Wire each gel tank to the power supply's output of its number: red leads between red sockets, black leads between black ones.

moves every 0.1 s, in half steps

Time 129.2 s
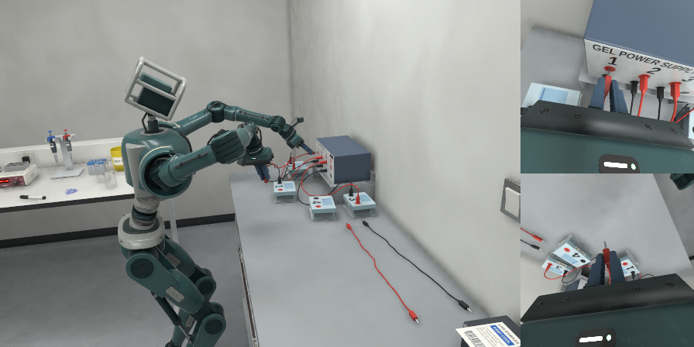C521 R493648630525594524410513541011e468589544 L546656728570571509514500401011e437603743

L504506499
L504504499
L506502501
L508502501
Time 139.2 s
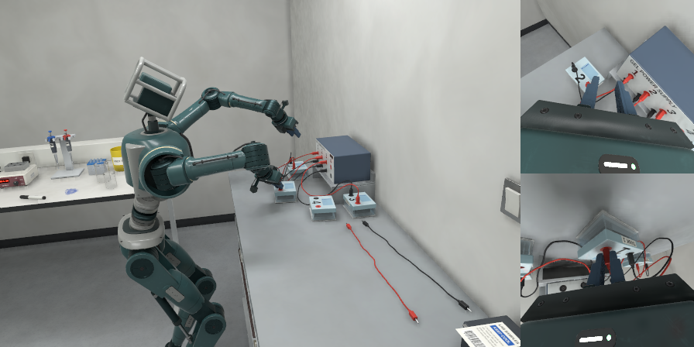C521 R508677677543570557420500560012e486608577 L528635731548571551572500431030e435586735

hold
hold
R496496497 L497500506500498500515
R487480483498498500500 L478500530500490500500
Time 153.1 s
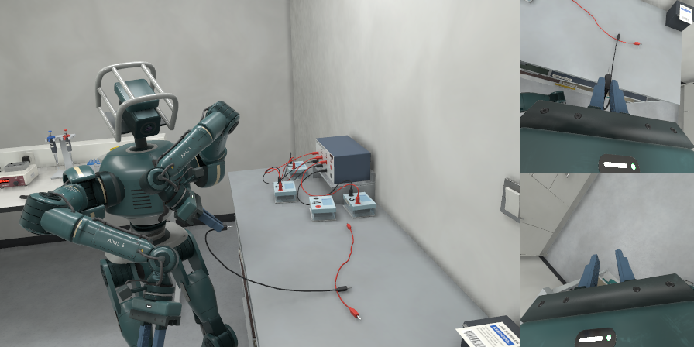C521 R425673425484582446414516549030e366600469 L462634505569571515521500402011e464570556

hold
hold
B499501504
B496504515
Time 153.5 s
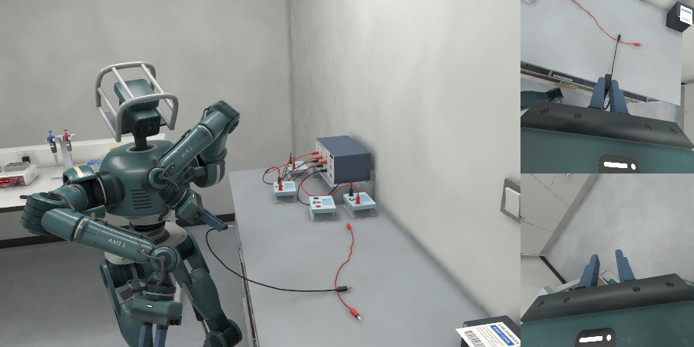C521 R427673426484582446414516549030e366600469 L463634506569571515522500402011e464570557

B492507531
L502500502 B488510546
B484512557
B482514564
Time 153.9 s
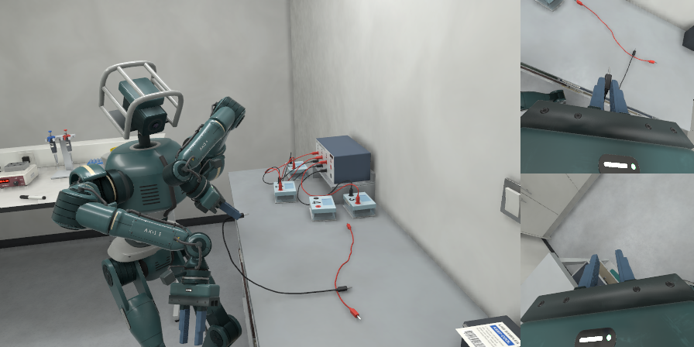C521 R450673441493582444408516535030e382600473 L474634526566571526536500407011e468570573

B482514567
B483514566
B484513559
B487511549
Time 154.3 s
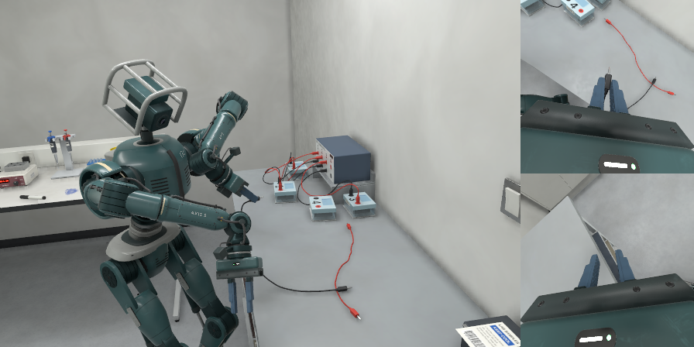C521 R477673466503582443403516517030e405600484 L484634554560571538554500416011e469570599

B490508537
B494504522
B498502509
B499503512
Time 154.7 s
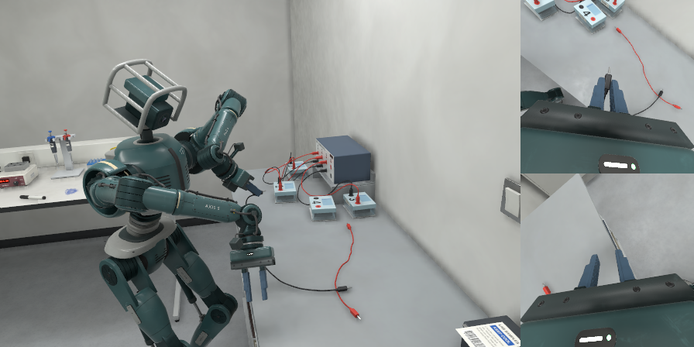C521 R485673474507582444402516511030e413600490 L486634562557571541559500419011e468570609

B496508526
B493513543
B490516555
B489519563
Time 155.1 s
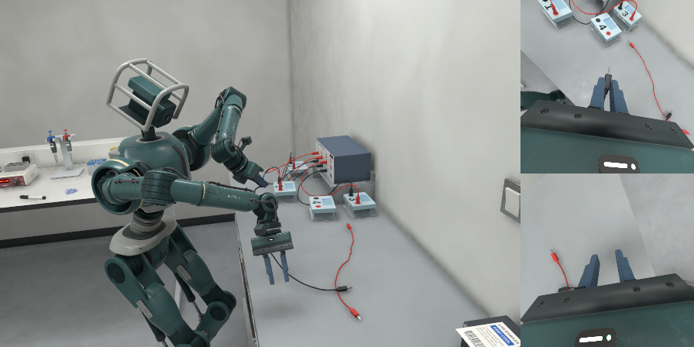C521 R502673496515582445401516497030e426600499 L491634584551571549570500428011e467570625

B488520567
B488519567
B489517561
B492515551
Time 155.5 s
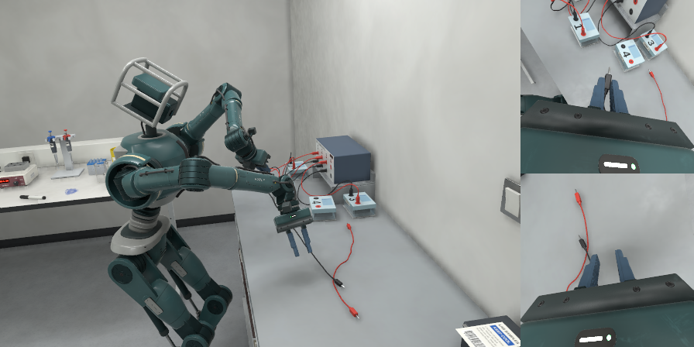C521 R521672531525582449404516477030e446600520 L493634615540571558582500443011e461570650

B494512539
B496507525
hold
hold
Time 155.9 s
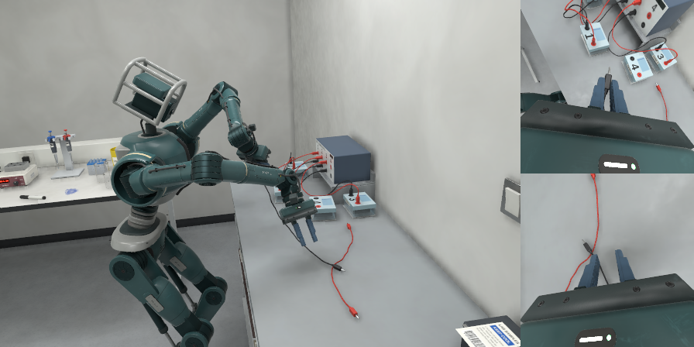C521 R526672543529582451406516471030e454600529 L492634625536571560586500449011e457570661

hold
hold
hold
hold
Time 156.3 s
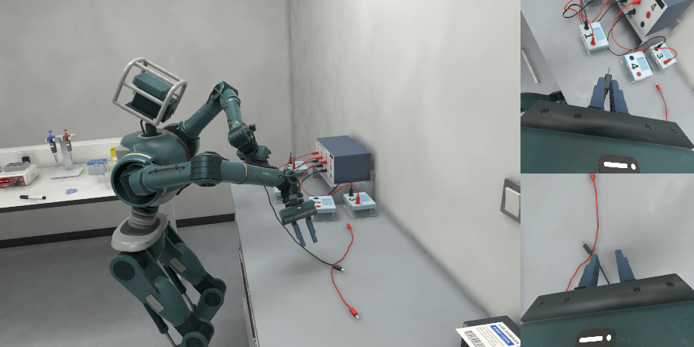C521 R525673542528582451405516471030e453600528 L492634624537571560586500448011e457570660

hold
hold
hold
hold
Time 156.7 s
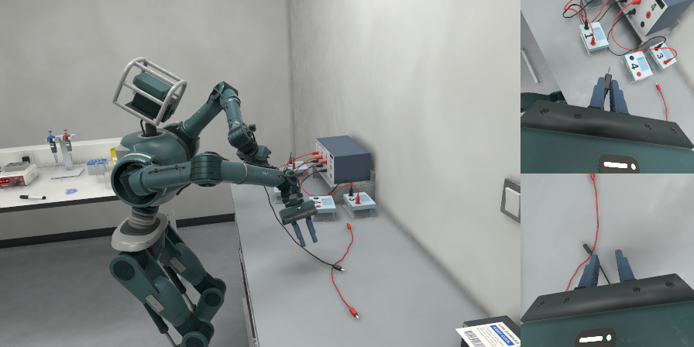C521 R526673542529582451405516471030e453600528 L492634624537571560586500448011e457570660

hold
hold
hold
hold
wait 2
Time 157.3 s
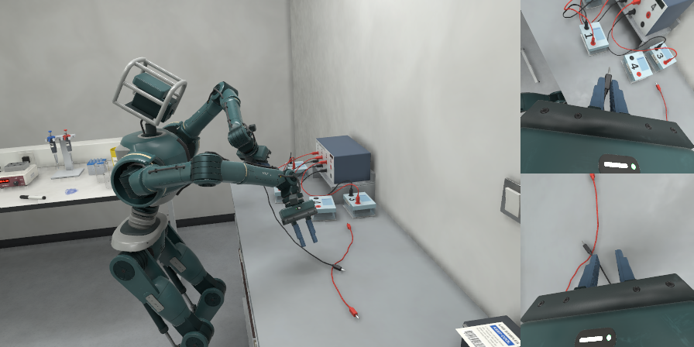C521 R526673542528582451405516471030e453600528 L492634624537571560586500448011e457570660

R522500504491484502500 L506500491
R545500509481468503500e516514521 L514500482
R555504510477462502500e517524519 L516500479
R553508508477460502500 L514500478
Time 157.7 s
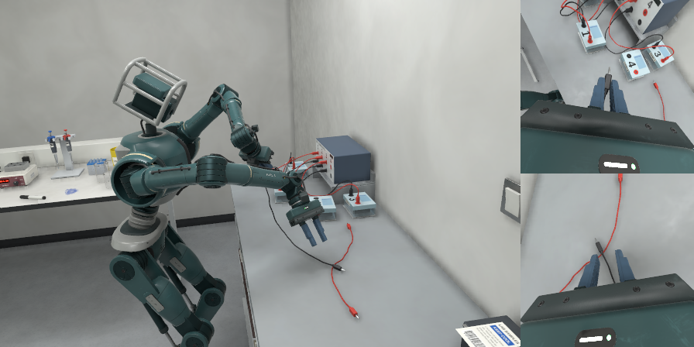C521 R535673544539576448415508449030e456603532 L495634620536571560586500449011e457572657

R546520507479462502500 L509500485
R538534505481466503500e514532513
R524544501489480502500e508542501
R511544498e508540501
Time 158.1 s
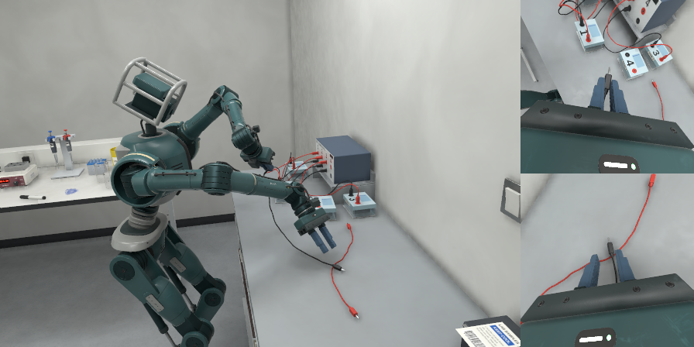C521 R542681544548571448426500432030e459610535 L496634619537571560586500448011e457573655

R503528496
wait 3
R500500500
hold
hold
L500500498
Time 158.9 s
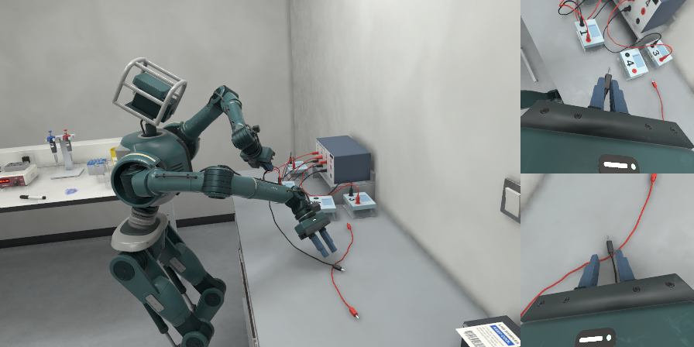C521 R542683544548571448426500432030e459613535 L496634619537571560586500448011e457573655

hold
hold
hold
R506508489498498500492
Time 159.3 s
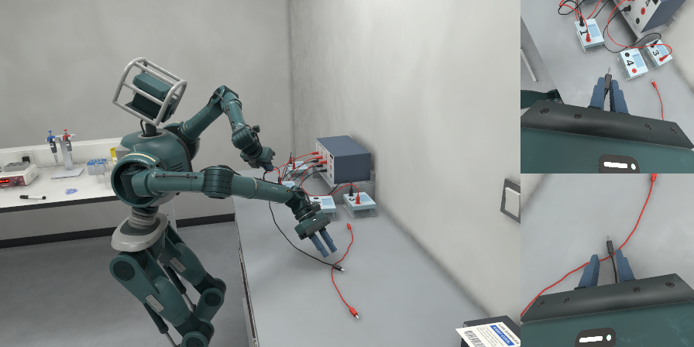C521 R542683544548571448427500432029e459613535 L496634618537571560586500448011e457574655

R514518478
R517526473
R517528473500498500500
R512526480
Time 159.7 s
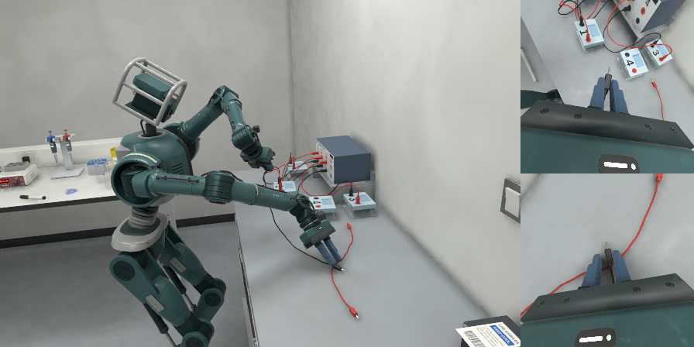C521 R546689538549571448427500431022e460617535 L496634618537571560586500448011e457574655

R506524491
R502520498
R500516500
R500516500
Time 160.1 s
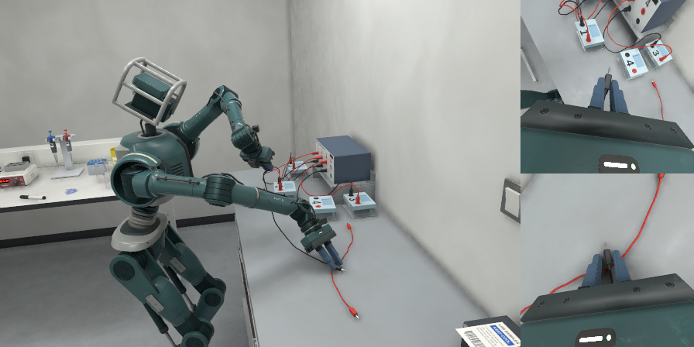C521 R547691537549570448427500431022e460620535 L496633619537571560586500448011e457573655

hold
hold
R500508500
R500504500502500500478
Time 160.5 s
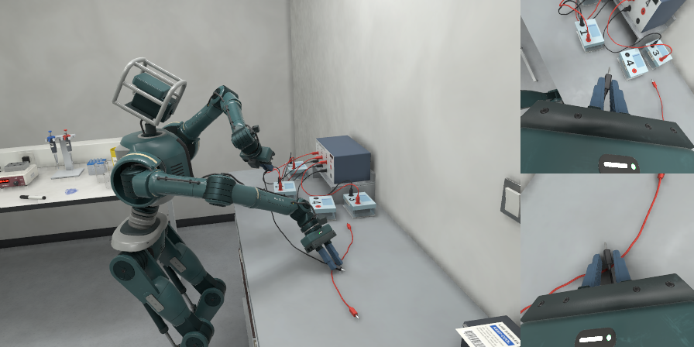C521 R547691537549570448427499431022e460620536 L496634619537571560586500448011e457574655

R500504500
hold
R502504502
R502500502 L505502505500502500500
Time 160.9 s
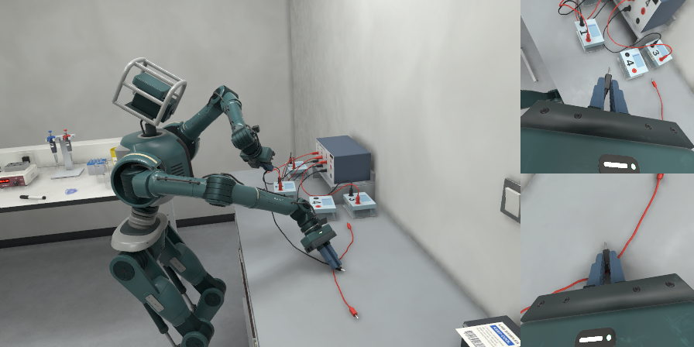C521 R546691537549570448427499431011e460619535 L496634618537571560586500448011e457574655

R497480506 L521506526500510500500
R494452509504500501500 L541510552500520500500
R494428509514510499500e489454484 L557514576500528500500e515486582
R493416507525520499500 L567516588500532500500e512486596
